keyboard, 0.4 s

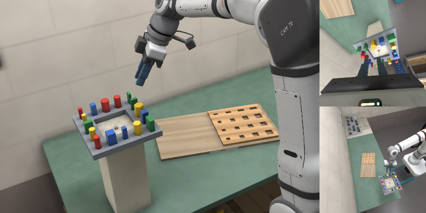R -90 514 896, -44 90 -2, 12 4 -99, 24. Camera 1738, -4 56 83, 100 7 0

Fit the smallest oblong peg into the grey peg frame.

> d42 r37 s60 k1 e18 j8
